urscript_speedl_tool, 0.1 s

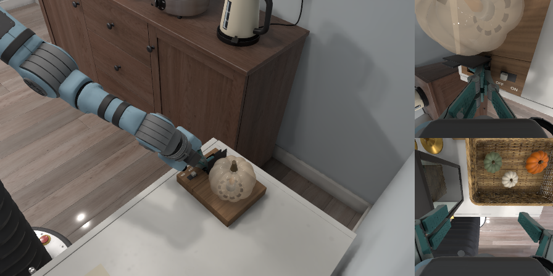R -405 422 -68, 0 100 0, -68 0 -74, 120. L 15 654 545, 40 83 38, -56 55 -62, 0. Camera 699, 4 72 69, 100 -5 0

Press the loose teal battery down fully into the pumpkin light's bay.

speedl(in_tool([0.000, 0.000, 0.000, 0.00, 0.00, 0.00]), a=5) # right
rq_move(0) # right
speedl(in_tool([0.003, -0.020, -0.069, 0.00, 0.00, 0.00]), a=5) # left
rq_move(254) # left
